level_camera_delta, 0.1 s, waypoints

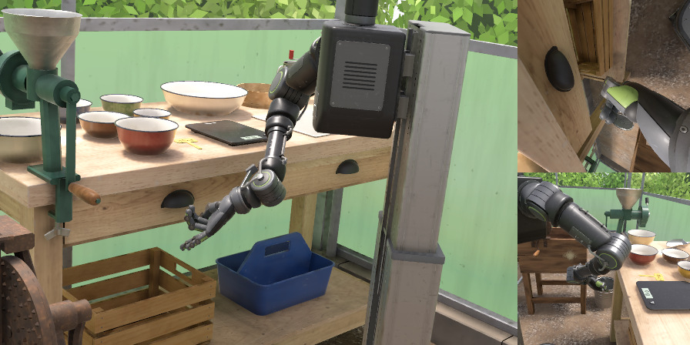R -126 604 1685, -99 -9 4, -9 99 12, 0, tips 51 88 69, 22 38 92, 5 42 96, -16 125 96, -37 110 81. Camera 1379, 2 28 96, 100 -8 0

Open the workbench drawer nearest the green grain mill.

R516538552487551496500t500500501i500500501m500500500r500502499l500500500
